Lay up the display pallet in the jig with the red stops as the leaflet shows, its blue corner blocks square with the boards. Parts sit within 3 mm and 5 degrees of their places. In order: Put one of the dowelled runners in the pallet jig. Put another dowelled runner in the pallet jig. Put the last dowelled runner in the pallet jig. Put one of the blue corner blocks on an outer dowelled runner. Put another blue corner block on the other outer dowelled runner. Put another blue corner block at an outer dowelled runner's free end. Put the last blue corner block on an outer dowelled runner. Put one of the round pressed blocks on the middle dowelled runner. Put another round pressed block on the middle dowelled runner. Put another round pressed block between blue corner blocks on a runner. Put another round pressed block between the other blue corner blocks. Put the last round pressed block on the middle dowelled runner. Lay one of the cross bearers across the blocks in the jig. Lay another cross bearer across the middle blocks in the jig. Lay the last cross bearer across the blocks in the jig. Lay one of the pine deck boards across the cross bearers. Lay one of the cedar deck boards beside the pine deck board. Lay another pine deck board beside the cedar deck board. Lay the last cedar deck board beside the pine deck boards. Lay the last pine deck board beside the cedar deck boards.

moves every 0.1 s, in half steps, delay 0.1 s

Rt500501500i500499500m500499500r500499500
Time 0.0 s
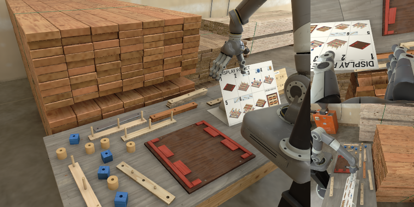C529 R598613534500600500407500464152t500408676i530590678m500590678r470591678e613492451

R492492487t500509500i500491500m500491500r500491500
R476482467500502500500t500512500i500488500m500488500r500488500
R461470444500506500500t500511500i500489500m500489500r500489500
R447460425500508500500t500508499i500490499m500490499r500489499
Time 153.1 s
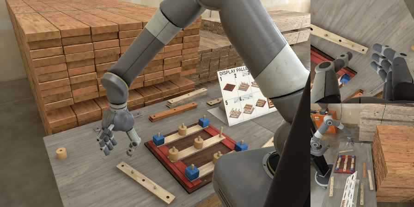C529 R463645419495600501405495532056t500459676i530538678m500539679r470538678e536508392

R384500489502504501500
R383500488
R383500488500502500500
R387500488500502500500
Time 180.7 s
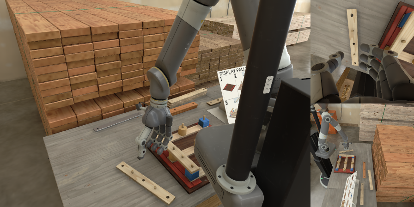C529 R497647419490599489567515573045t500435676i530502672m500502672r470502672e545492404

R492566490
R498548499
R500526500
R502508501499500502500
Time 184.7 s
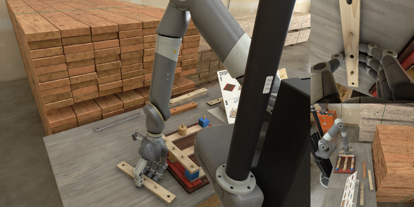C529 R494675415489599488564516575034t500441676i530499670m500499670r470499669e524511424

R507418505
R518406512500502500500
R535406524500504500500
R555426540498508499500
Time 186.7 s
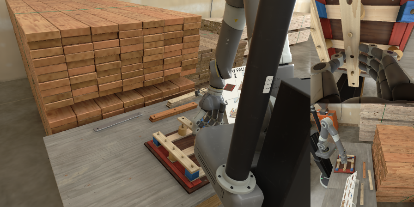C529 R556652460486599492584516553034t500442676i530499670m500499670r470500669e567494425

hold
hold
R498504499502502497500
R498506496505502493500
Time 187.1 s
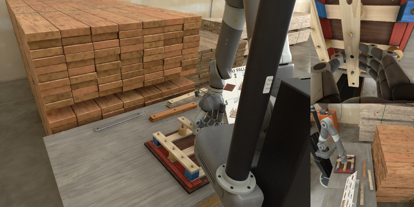C529 R556652459487599492584516553034t500442676i530499670m500499670r470500669e567494424

R498508496506502492500
R498508496506502492500
R499510497
R500510500
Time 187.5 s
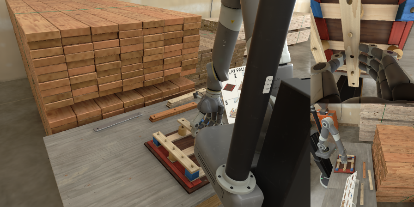C529 R555654459492600496585509552034t500442676i530499670m500499670r470500669e563494424

R500510500
R500508500
R500508500
R500510500
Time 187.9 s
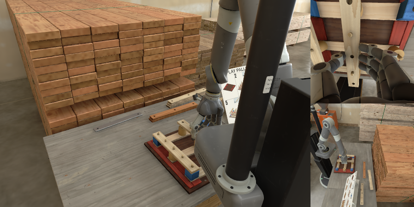C529 R555656459493600496585508552034t500442676i530499670m500499670r470500669e563495426

R500510500
R500510500
R500510500
R500510500
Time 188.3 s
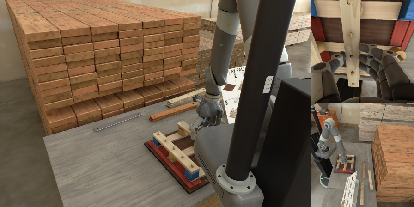C529 R555658459493600496585508552034t500442676i530499670m500499670r470500669e562496429

R500508500
R500508500
hold
hold
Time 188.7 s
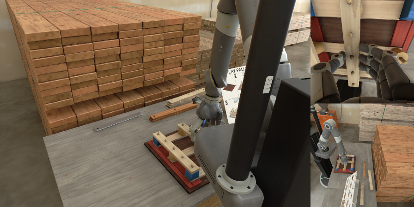C529 R555661459493600496585508552034t500442676i530499670m500499670r470500669e562498431

hold
Rt500489499i500503503m500503503r500503503
Rt500485498i500504503m500504503r500504503
Rt500484497i500505503m500505503r500505503
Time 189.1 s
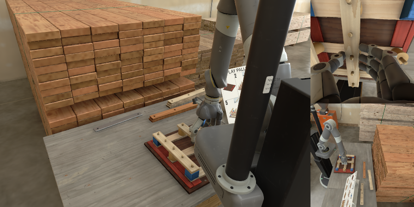C529 R555661459492600496585508552038t500439676i530500671m500500671r470501670e563498431

Rt500488498m500503501r500502501
Rt500501500i500501500m500500499r500499500
Rt500506501i500499499
Rt500508502m500498499
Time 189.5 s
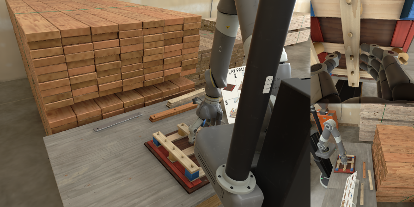C529 R555661459492600496585508552054t500426674i530504673m500504673r470504672e563498431

Rt500506501m500499500
Ri500499500
hold
hold
R500472500
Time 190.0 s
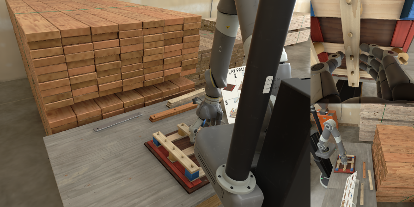C529 R555661459492600496585508552044t500434676i530502672m500502672r470502672e563498431

R500442500
R499414497
R501396498
R500384500
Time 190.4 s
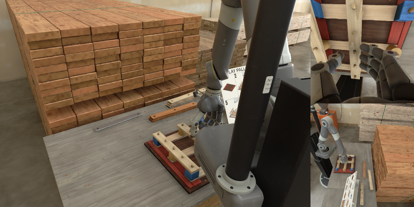C529 R555652459492600497585508552044t500435676i530502672m500502672r470502672e564491418

R501382503
R498384513498496499500
R493388529498492499500
R482406555497484498500
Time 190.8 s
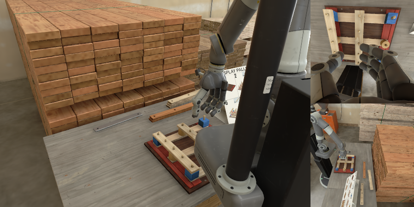C529 R555623460492600497584508553044t500435676i530502672m500502672r470502672e577485393

R473426583496474499500
R466458603497466501500
R464482613497464501500
R464494616497464501500
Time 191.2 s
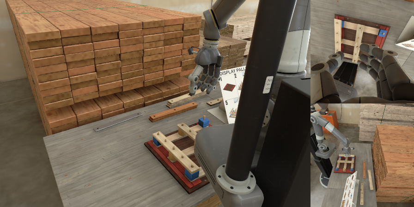C529 R550607476493600495574509567044t500435676i530502672m500502672r470502672e574485398

R466500617499462502500
R473500617501460503500
R484500620501460503500
R501500619499458502500
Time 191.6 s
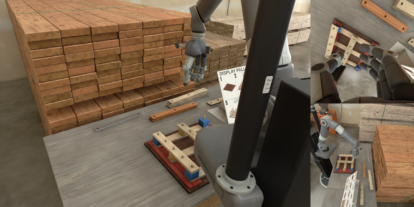C529 R543606502495599490551511585044t500435676i530502672m500502672r470502672e561493421

R519502617499454502500
R540502612501452503500
R561500602502454501500
R577500589500456500500
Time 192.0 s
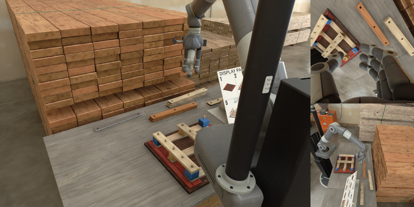C529 R546606527498599487518513597044t500435676i530502672m500502672r470502672e558506443

R588500577499458502500
R598502569500460500500
R604500561500462500500
R605500555500464500500
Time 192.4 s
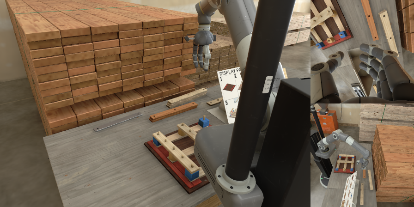C529 R566606545502599485485515598044t500435676i530502672m500502672r470502672e566519458

R602500553501466498500
R594502547499468497500
R581502541498472499500
R562500533500478500500
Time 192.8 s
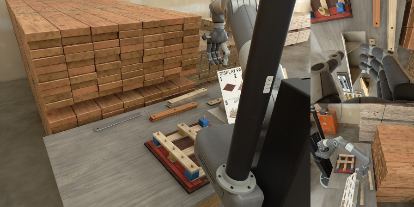C529 R588606557506599486460516590044t500435676i530502672m500502672r470502672e577532469

R545500523501484498500
R524500511501492498500
hold
hold
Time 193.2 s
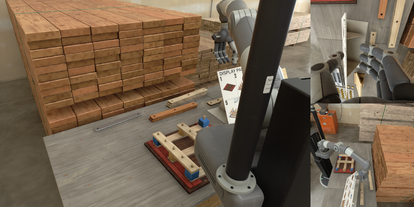C529 R599606562508599486449516584044t500435676i530502672m500502672r470502672e582542474

hold
B505500500
B517500500
B531500500
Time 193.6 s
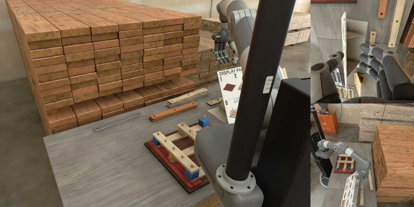C529 R599606563508599487449516584044t500435676i530502672m500502672r470502672e582542474

B539500500
B537500500
B526500500
hold
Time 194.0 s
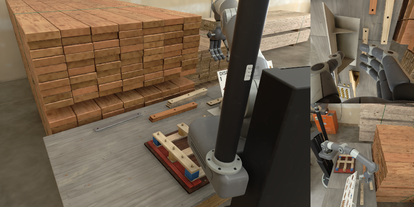C529 R595606579508599486449516584044t500435676i530502672m500502672r470502672e579542489

hold
hold
hold
hold
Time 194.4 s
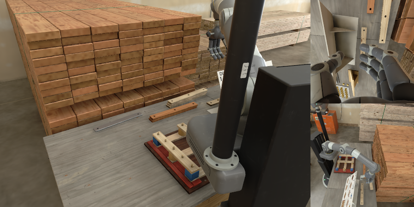C529 R595606580508599487449516585044t500435676i530502672m500502672r470502672e578542492

hold
hold
hold
hold
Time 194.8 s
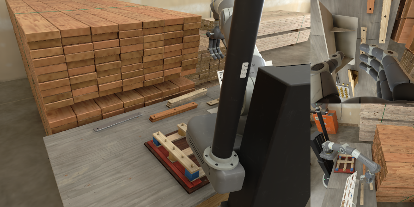C529 R594606580508599487449516584044t500435676i530502672m500502672r470502672e578542492

hold
R501526498
R500556500
R500582500
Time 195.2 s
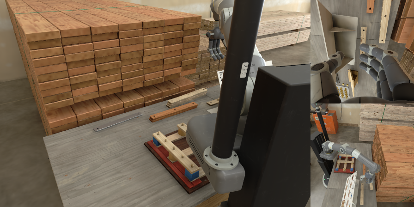C529 R595608580508599486449516584044t500435676i530502672m500502672r470502672e578542492

R500596500
R501602498
R500602500
R500602500
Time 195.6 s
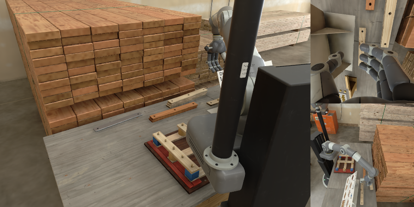C529 R595629580508599486449516584044t500435676i530502672m500502672r470502672e578545493

R501600498
R501594498
R501584498
R500568500502500501500
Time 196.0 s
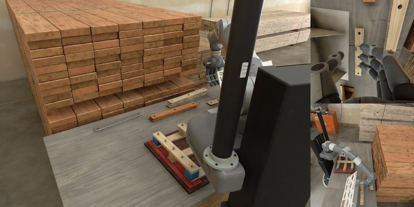C529 R595651580508599486449517584044t500435676i530502672m500502672r470502672e578554496

R500550500
R500526500
R500506500
hold
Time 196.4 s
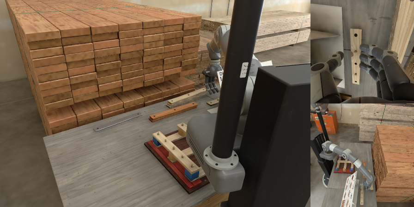C529 R595663580508599486449516584044t500435676i530502672m500502672r470502672e579560497

hold
Rt500494500i500496496m500495496r500495496
hold
Ri500496496r500495496
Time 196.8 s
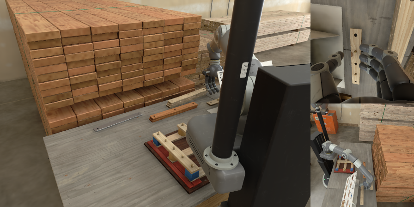C529 R595663580508599486449516584044t500433676i530500670m500500670r470500670e579559497

Rt500496500i500497498m500497498r500497498
hold
Rm500499499
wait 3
R500522500
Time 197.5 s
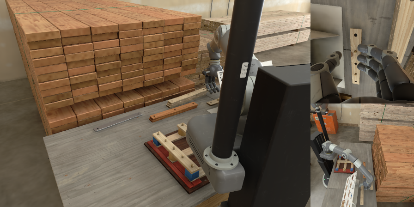C529 R595662580508599486449516585045t500428676i530496668m500496667r470496667e579559497

R500544500
R500554500
R499550502501500498500
R498540499
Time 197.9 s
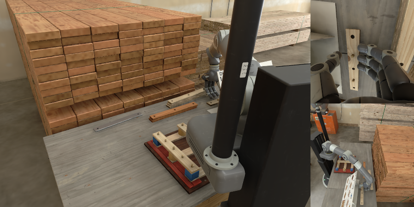C529 R595672580508599486449516585045t500428676i530496668m500496667r470496667e579564498

R498528499
R500514500
hold
hold
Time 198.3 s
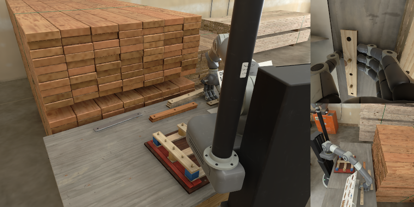C529 R594677580509599487449516585045t500428676i530496667m500496667r470496667e579569499

Rt500519502
hold
Rt500519501m500501500
Rt500519500
Rt500519500i500499499m500499499
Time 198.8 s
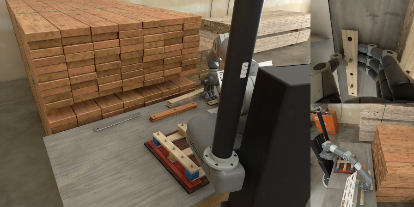C529 R594677580509599486449516585036t500438677i530497668m500497668r470497668e579569499

Rt500519499i500498498m500497498r500497498
Rt500520499i500496497m500494497r500495497
R499504502i500493496m500493497r500493496
hold
hold
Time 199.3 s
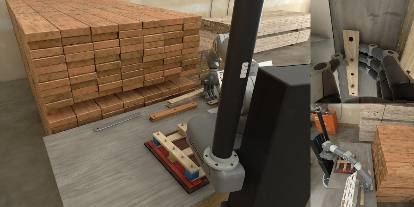C529 R595676579509599486449517584034t500441677i530499668m500498668r470498668e579569499

R499484502
R499460502
R499428502
R500408500
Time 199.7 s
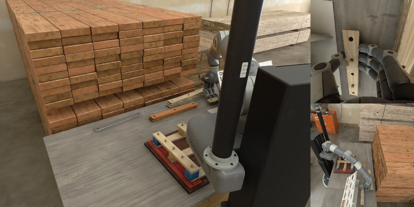C529 R594671580509599486449516585034t500441677i530498668m500498668r470498668e579565499

R500394500
R500388500
R500384500
R500382500
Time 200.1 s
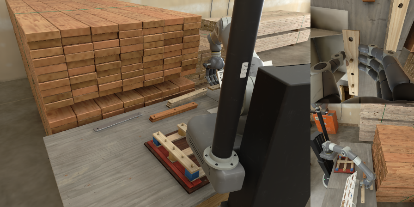C529 R595650580508599487449515585034t500441677i530498668m500498668r470498668e578551495

R500384500
R498384499
R498384496497502501500
R496386488497506501500
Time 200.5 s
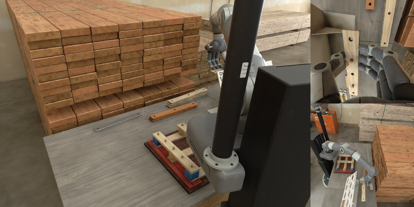C529 R595621580508599487449515585034t500441677i530498668m500498668r470498668e578541491

R494396467498518499500
R488410443498530499500
R483436425498536499500
R483462418498542499500
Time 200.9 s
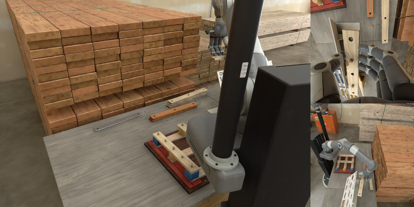C529 R593599571506599486464515592034t500441677i530498668m500498668r470498668e576529484

R481480410498548499500
R479492399498552499500
R476496389498556499500
R476498389497556498500
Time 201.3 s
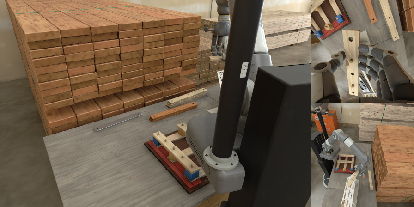C529 R588596549501599485501515599034t500441677i530498668m500498668r470498668e572509467

R478500391497556498500
R478500391497556498500
R478498391497556498500
R476500389498556499500
